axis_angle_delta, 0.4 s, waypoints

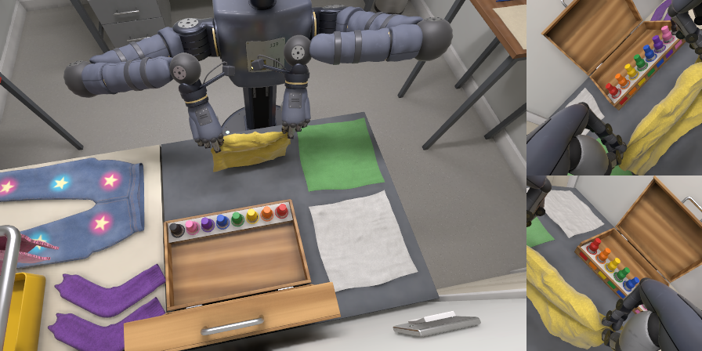R 407 -182 142, -1 0 -100, 97 24 -1, 1, tips 15 33 124, 23 47 125, 6 51 122, -10 43 56, -22 42 51. L 392 25 142, 0 0 -100, -99 16 0, 0, tips 14 -42 122, 23 -47 125, 6 -52 124, -10 -43 56, -22 -42 51. Base. Camera 855 -103 863, -41 5 -91, 14 99 -1

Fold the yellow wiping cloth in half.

right position: -1.6 -0.2 -0.5; rotation: -0.31 0.95 0.00 3.9; gripper: 0.0; thumb: 0.1 1.6 -0.5; index: -0.3 -0.9 -0.4; middle: 0.0 -0.3 -0.2; ring: -0.1 0.0 0.0; little: 0.0 0.0 0.0
left position: -1.5 0.0 -0.5; rotation: 0.26 0.97 0.00 4.2; thumb: 0.3 -0.8 -0.3; index: -0.2 0.5 -0.2; middle: 0.0 0.2 -0.2; ring: 0.0 0.1 0.0; little: 0.1 0.1 0.0
base: 0.0 0.0 0.0
